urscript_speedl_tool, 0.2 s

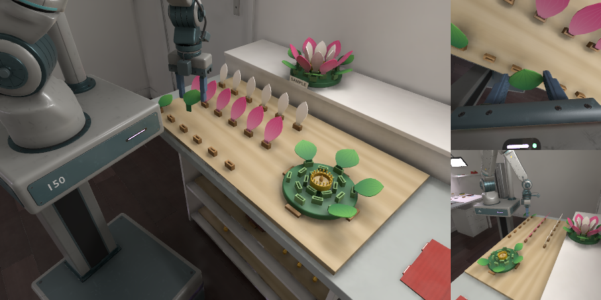R -104 420 768, -2 100 -4, 94 0 -35, 57. Base. Camera 549, -1 63 77, 100 2 0

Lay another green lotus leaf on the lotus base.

speedl(in_tool([-0.115, 0.201, -0.004, -0.03, 0.04, -1.09]), a=5)
rq_move(132)
set_base([0.000, 0.000, 0.00])
